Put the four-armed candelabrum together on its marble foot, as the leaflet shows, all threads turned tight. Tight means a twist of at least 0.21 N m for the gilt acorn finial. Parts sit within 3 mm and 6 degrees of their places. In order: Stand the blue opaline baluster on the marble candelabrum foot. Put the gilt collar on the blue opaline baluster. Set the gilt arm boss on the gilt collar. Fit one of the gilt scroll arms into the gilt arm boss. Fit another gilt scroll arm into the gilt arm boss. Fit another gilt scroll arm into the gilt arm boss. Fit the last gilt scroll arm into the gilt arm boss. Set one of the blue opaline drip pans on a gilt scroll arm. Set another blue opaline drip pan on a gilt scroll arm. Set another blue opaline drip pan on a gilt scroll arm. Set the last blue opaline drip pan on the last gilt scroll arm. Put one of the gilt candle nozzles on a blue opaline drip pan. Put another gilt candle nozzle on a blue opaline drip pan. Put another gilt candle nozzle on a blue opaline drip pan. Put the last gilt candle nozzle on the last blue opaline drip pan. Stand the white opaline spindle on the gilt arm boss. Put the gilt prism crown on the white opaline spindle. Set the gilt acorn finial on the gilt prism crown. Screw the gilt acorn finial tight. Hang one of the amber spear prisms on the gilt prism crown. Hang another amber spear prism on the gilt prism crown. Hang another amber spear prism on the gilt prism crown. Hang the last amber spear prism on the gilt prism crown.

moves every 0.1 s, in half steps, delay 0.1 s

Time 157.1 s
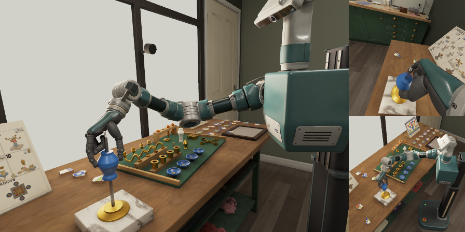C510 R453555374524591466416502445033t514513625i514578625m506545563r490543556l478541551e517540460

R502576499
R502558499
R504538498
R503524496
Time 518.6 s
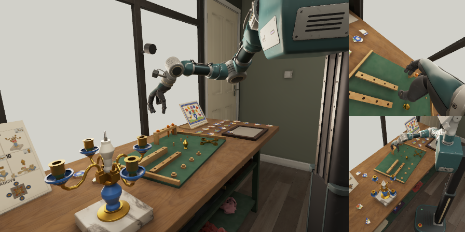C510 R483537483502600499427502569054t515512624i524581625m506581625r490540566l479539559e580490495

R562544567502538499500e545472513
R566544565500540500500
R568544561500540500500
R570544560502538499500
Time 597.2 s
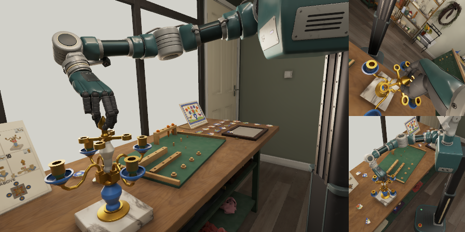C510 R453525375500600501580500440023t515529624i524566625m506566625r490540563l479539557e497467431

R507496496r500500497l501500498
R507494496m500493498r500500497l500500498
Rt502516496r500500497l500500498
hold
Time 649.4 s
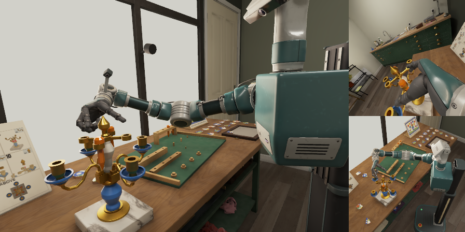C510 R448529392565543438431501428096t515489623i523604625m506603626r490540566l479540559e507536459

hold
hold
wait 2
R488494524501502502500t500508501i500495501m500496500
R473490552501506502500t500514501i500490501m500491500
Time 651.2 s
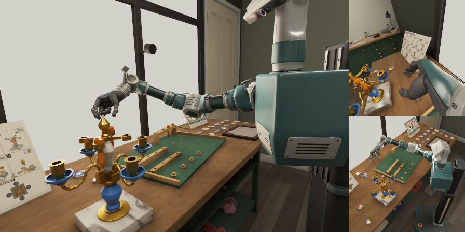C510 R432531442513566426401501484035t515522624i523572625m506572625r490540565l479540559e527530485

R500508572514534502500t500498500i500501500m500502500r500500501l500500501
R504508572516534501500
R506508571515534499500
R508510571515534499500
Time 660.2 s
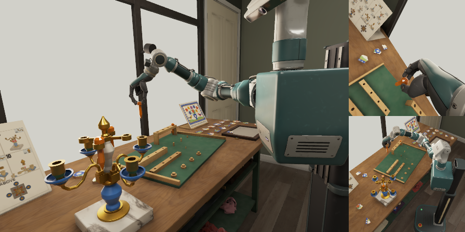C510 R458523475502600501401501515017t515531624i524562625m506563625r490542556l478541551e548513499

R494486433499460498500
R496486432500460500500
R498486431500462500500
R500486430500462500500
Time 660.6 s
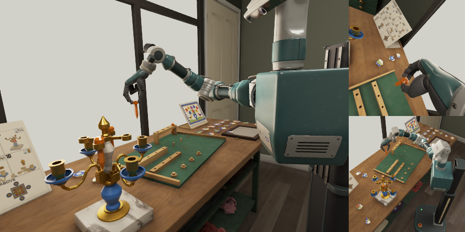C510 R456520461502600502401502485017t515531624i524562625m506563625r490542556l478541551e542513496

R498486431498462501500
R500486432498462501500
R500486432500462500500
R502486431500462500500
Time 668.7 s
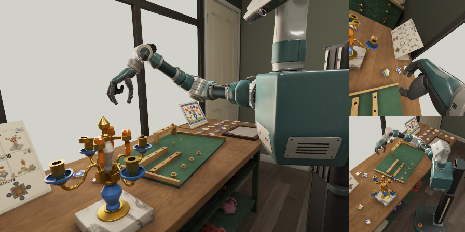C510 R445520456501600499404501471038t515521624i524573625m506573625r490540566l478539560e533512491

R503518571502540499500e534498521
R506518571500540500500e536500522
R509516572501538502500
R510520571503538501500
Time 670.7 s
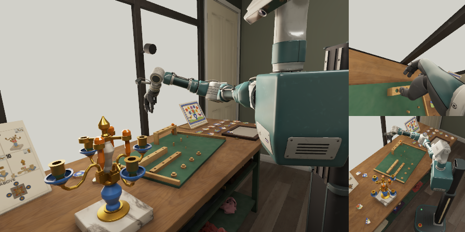C510 R465543533501600499459501591038t515521624i524573625m506573625r490540566l478539560e556517501

R539522561502538499500
R539522561500538500500
R541520560500538500500e496498500
R541522557502540499500e495498498
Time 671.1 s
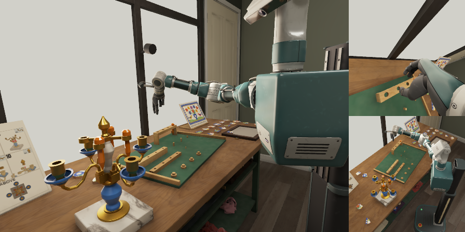C510 R474548547501600499487501599038t515521624i524573625m506573625r490540566l478539560e556518501

R544522558502540499500e496498497
R549528558500538500500e495504498
R553530562500536500500
R559540566502532499500
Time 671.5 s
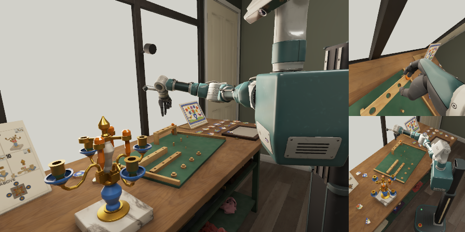C510 R484554561501600499516501599038t515521624i524573625m506573625r490540566l478539560e556518501

R563548564502526499500
R552550547500516500500
R532546526500508500500
R514528509
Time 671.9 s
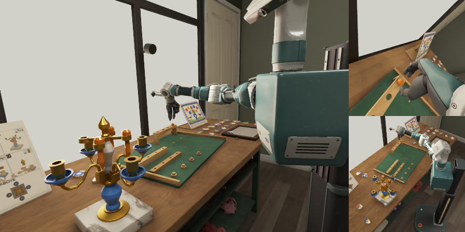C510 R495565571501600499529501596038t515521624i524573625m506573625r490540566l478539560e558521501

R504510498
hold
hold
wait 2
R503510496
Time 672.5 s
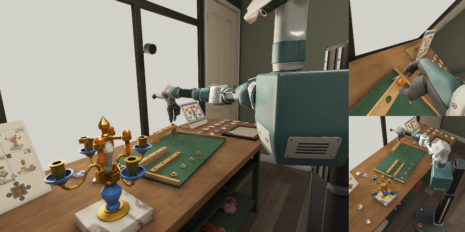C510 R495567572501600499529500596038t515521624i524573625m506573625r490540566l478539560e558521501

R504524498503498501500
R504530498
R503524496
R503512496
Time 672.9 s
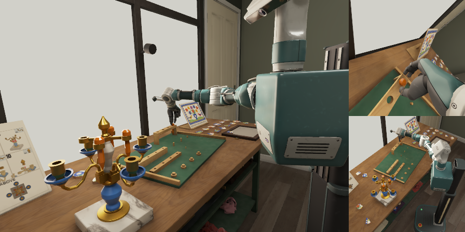C510 R495572572501600500528499596038t515521624i524573625m506573625r490540566l478539560e559523502

R503502496
hold
hold
Rt500505500i500494500m500495500
Rt500511500i500488500m500489500
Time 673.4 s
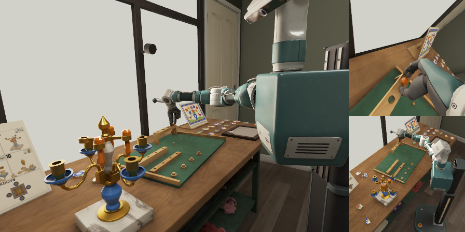C510 R495573572501600500528499596036t515521624i524572626m506572625r490540566l478539560e559524502

Rt500511500i500487500m500488500
Rt500510500i499494500m500493500
Rt500499500m500500499
Rt500504499i499497499m500499499l501500499
Rt500508497i499495498m500496498r500500497l501501498
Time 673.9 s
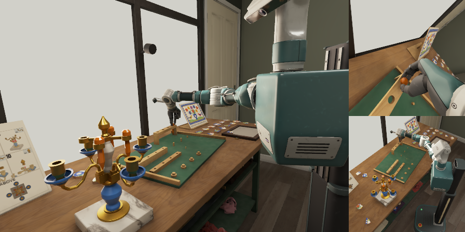C510 R495573572501600500528499596019t515529625i524563626m506563625r490540566l478539560e559524502

Rt501511497i499494498m500495498l501501497
Rr500500497
Rt501511497i499494498m499494498r500500497l500500498
Rr500500497l500500498
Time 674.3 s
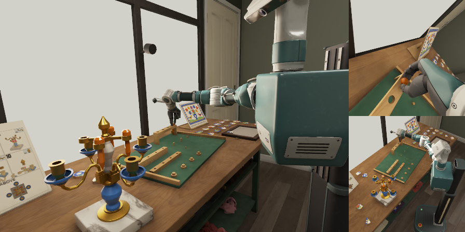C510 R495573572501600500528499596017t515530624i524562625m507562625r490540562l479540557e559524502

Rr500500497l500500498
Rm500495499r500500497l500501498
R501484497
R501456497r500501498l500501498
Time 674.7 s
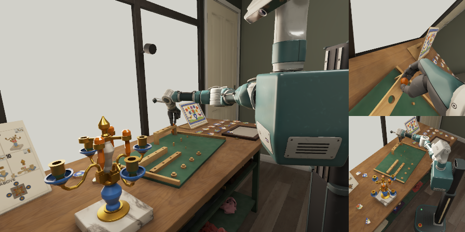C510 R495573572501600500528499596017t515530624i524561625m506562625r491540559l479540554e559523502

R503432496
R503418496
R497414490500498500500m500495498r499501499l500501498
R486414478500496500500
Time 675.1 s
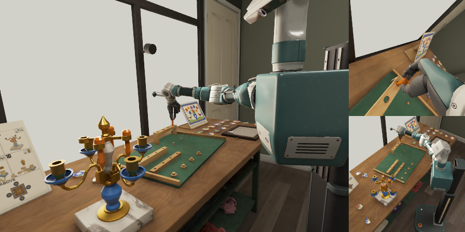C510 R495558572501600500528499596017t515530624i524561625m506562625r491541557l478541552e558519502

R472422460500490500500e483472498
R457434439500482500500r500502499
R448448423500476500500
R448460419500468500500
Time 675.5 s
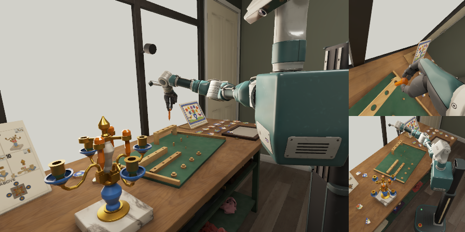C510 R488543562501600500519499598017t515530624i524561625m506562625r490543556l478542551e556514501

R451466420500464500500
R456472421500462500500
R457474419498462501500
R459476418498464501500
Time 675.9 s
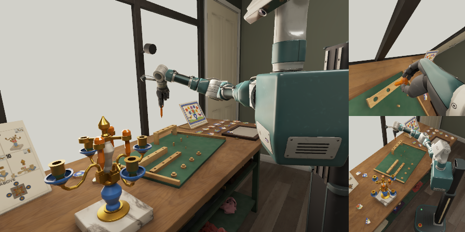C510 R476537546501600501492499600017t515530624i524561625m506562625r490543556l478542550e555514501

R459476418500464500500e490494498
R461478417500462500500e488494495
R463478416498462501500e488494495
R464480415498462501500
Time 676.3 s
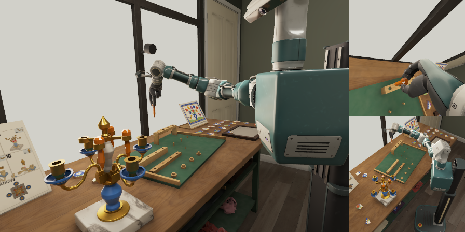C510 R467532528501600501465500594017t515530624i524561625m506562625r490543556l478542550e553513500

R464478415500462500500
R466478414500462500500
R468478413500464500500
R471480411498464501500
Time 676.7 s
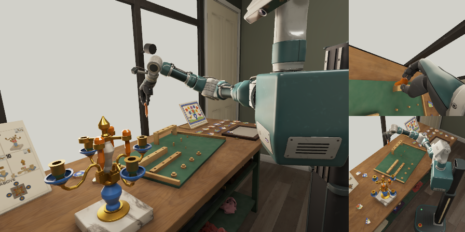C510 R459528510501600501440500580017t515530624i524561625m506562625r490543556l478542550e548513499

R471480411498462501500
R474482412500462500500
R473482410500462500500
R475480409500464500500e475488486
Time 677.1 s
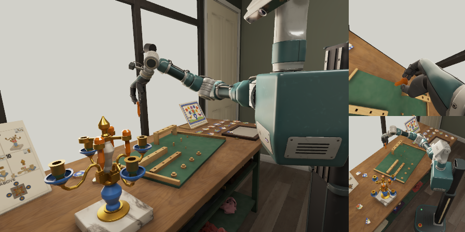C510 R452524492501600501420501560017t515530624i524561625m506562625r490543556l478542550e542512496

R478480410500464500500
R479482409500462500500
R479484409498462501500
R479482409498462501500
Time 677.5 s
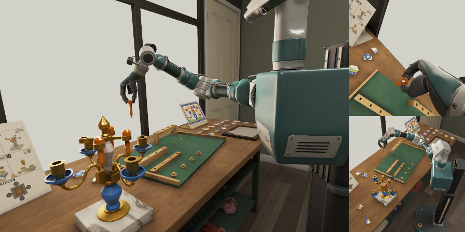C510 R446521472501600501407501536017t515530624i524561625m506562625r490543556l478542550e535510492

R484482409500462500500
R486484408500464500500
R487484407500464500500
R487484407500462500500t500511497i500495499m500494497e466490470
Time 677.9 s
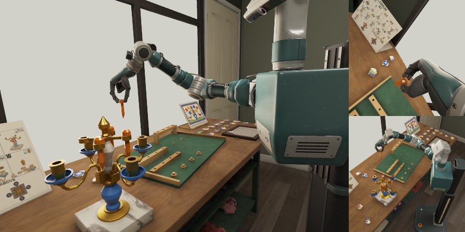C510 R442517453501600501400501509017t515530624i524561625m506562625r490543556l478542550e526509486

R489484406500462500500
R492484407498464501500
R491484405498464501500
R494488406500462500500
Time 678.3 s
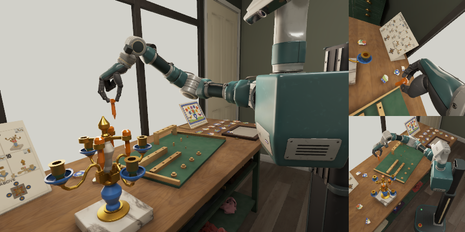C510 R439514433501600501402501481017t515530624i524561626m506562625r490543556l478542550e518507478

R496488407500462500500
R498488406500464500500
R500488405500464500500
R500490405500462500500e466490448
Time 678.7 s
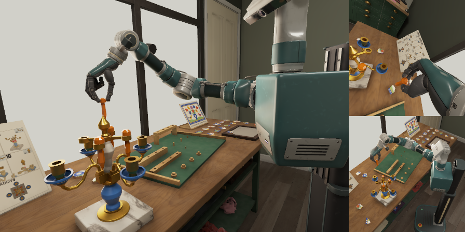C510 R437512414501600501411502454017t515530624i524561626m506562625r490543556l478542550e510506468

R504492403498462501500e468490447
R506492400498464501500e470492443
R509494396500470500500e468490435
R511496392500476500500
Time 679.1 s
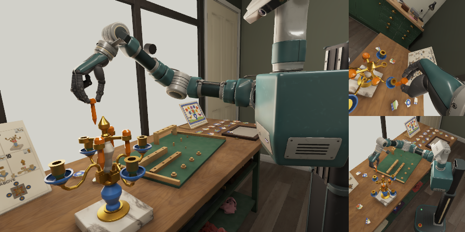C510 R437510393501600501427501432017t515530624i524561626m506562625r490543556l478542550e503504455

R514502402500484500500
R513508426500492500500
R510506454
R506504481t502511497
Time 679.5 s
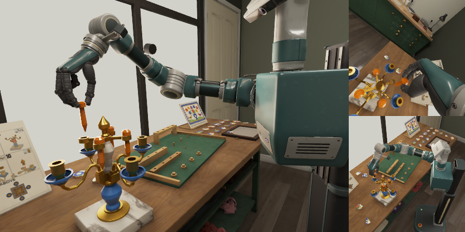C510 R439511374501600501434502424017t515530624i524561626m506562625r490543556l478542550e499503446

R502500495498500501500
hold
hold
R504508500498500501500
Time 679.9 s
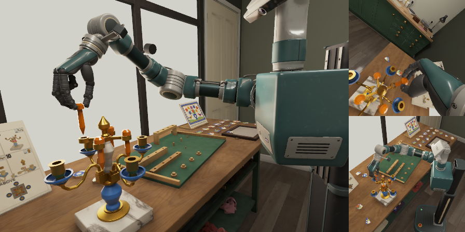C510 R439511373501600501434501424017t516530624i524561626m506562625r490543556l478542550e499503445

R505518502496500502500
R503532501496500502500
R501542497
R503548496
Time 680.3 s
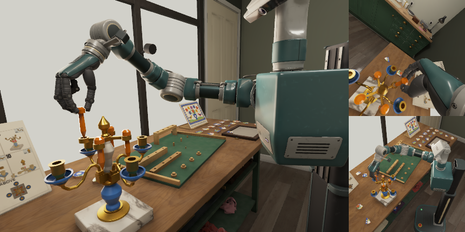C510 R439516374500600499435499424017t516530624i524561626m506562625r490543556l478542550e500509448

R503548496
R503544496
R503538496e503516510
R501530497e504510512
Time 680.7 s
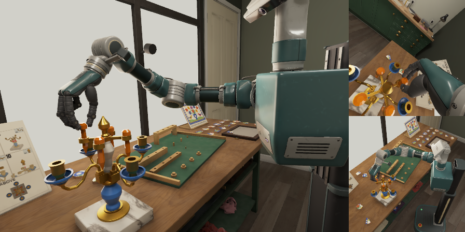C510 R440526373500600499435499424017t516530624i524561626m506562625r490543556l478542550e500514451

R502520499
R504510498
R503502496
hold
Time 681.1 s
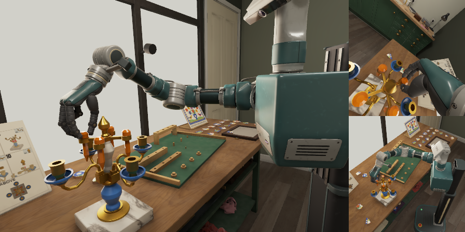C510 R440530373500600499435499424017t516530624i524561626m506562625r490543556l478542550e501515452

hold
Rt500509498i499496499m500496499
Rt500503500i500499500m500499500
Rt500499500i500501500m500501500
Rt500499500i500501500
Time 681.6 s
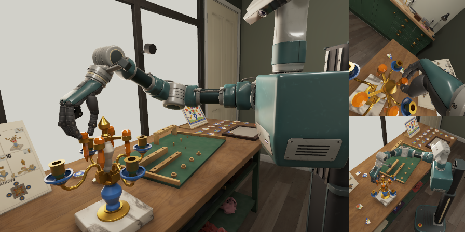C510 R440530373500600499435499424020t515528625i525562626m507563625r490543556l478542550e501515451

Rt500498500i500502500m500502500
Rt500498500i500503500m500502500
Rt500495500i500507500m500506500r500499501l500499501
Rt500494500i499508500m500507500r500499502l501497503
Rt500496500r500498506l500499504
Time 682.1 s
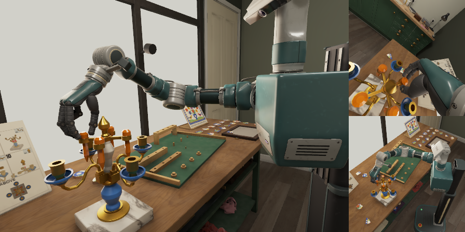C510 R440530373500600499435499424028t515524625i525568626m507568625r490543556l478541551e501515451

Rr500499504l500499503
Rm500501500r500497504l501499505
Rr500498504l501499504
Rl501500504
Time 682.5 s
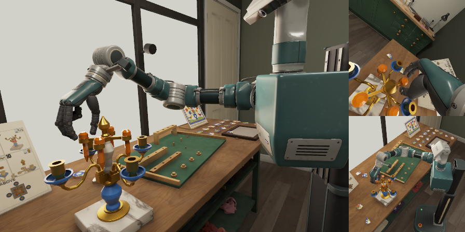C510 R440530373500600499435499424035t515522625i524572626m507572625r490540562l479539557e501515451

hold
Rr500501501l500500501
Rr500501501
Rr500501501
R501496497
R502474499
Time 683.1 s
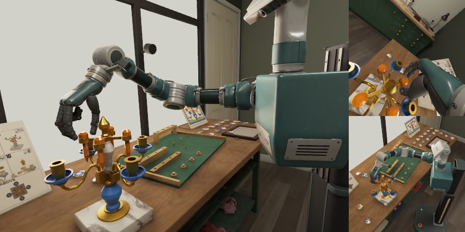C510 R439530373500600499435499424036t515521625i524572626m507572625r490540566l479539559e501515451

R502448499
R501424506
R497412515
R492412536
